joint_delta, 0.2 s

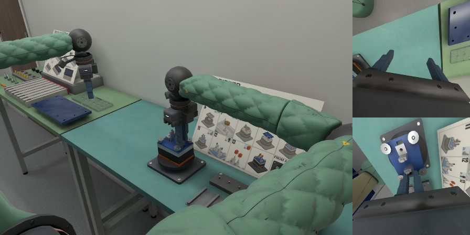R joints 85 29 -84 105 -94 95 7, 727 5 980, 0 0 -100, 94 -35 0, 13. L joints 103 63 -98 98 96 -93 -10, 784 460 1063, 0 0 -100, 71 71 0, 88. Torso joints 644. Camera 6 -388 1487, 77 44 -46, 47 -88 -5

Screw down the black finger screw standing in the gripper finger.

R503500496497501497241500
